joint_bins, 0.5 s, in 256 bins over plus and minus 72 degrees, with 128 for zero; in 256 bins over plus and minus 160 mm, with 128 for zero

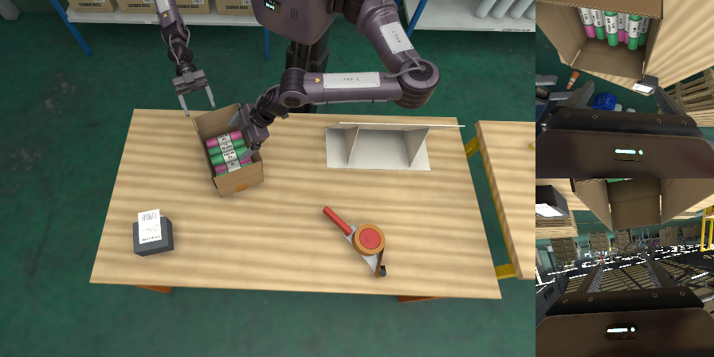R joints 62 76 -103 122 13 7 63, 467 -106 292, 56 78 -26, -80 59 4, 80. L joints 90 52 -96 116 -50 -10 113, 504 77 305, 37 -44 -82, 62 77 -14, 110. Torso joints 845. Base. Camera 881 439 1153, -34 -23 -91, -54 84 -1

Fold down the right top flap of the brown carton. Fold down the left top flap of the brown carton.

128 129 128 130 128 127 127 186 128 130 128 131 128 127 129 255 128 129 128 128
